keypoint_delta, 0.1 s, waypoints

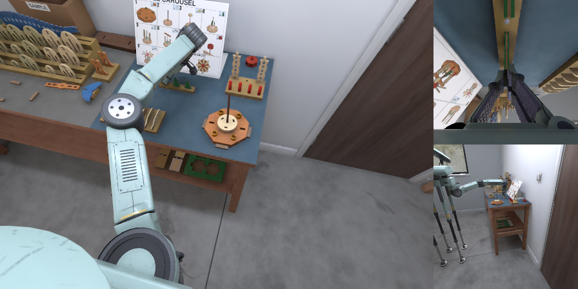R -216 639 702, -58 81 13, -23 0 -97, 5. Base. Camera 1541, 0 86 51, 100 0 0

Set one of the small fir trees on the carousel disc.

R510480491498500495501500504 B501500500
